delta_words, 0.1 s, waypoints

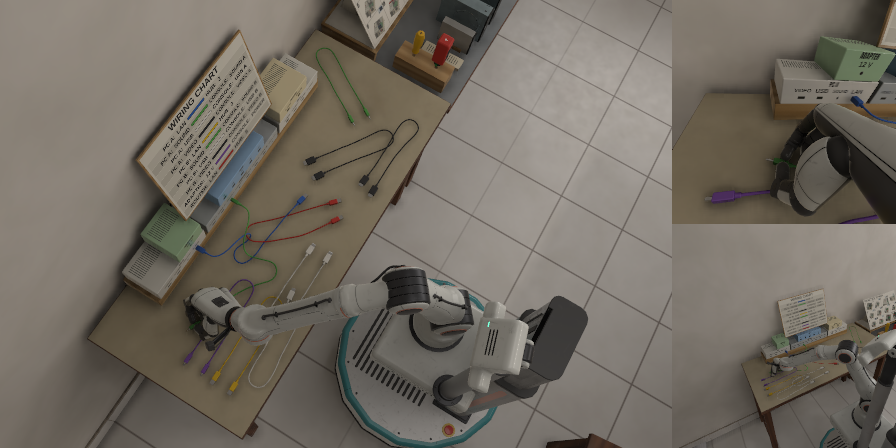R -291 1976 379, -38 89 -24, -54 -1 84, 0, tips 25 51 153, 26 77 156, 9 63 90, -14 60 80, -31 60 73. Base. Camera 1973, 5 94 33, 100 -6 0

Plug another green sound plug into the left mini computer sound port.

R right 2 up 4 tipaway 0t501512495i502488494m500500500r500501500l501500500 B500500500
